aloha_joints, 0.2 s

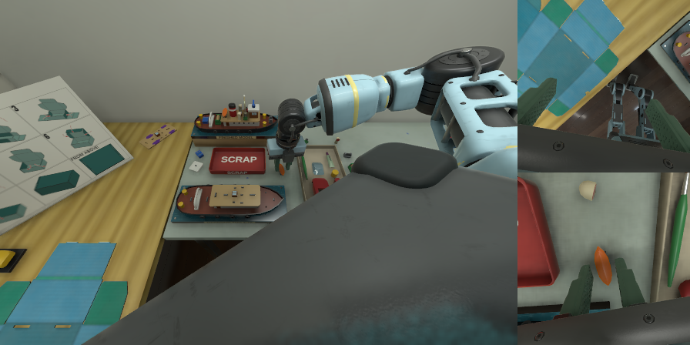R joints 118 60 -114 114 -98 70 79, 439 -309 31, 0 0 -100, -41 -91 0, 29. L joints 12 137 35 107 137 -89 37, 399 297 402, 0 0 -100, 0 -100 0, 110. Torso joints 420. Base. Head -32 54. Camera 168 -39 517, 49 -31 -81, -54 -84 0
[0.210, 2.384, 0.619, 1.874, 2.397, -1.550, 0.652, 1.00, 2.054, 1.050, -1.985, 1.987, -1.706, 1.219, 1.377, 0.26, 0.420, 0.000, 0.000, 0.000, -0.565, 0.950]

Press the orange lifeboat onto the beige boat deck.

[0.211, 2.383, 0.619, 1.874, 2.397, -1.550, 0.652, 1.00, 2.026, 1.040, -1.990, 1.972, -1.728, 1.195, 1.380, 0.26, 0.420, 0.000, 0.000, 0.000, -0.565, 0.950]
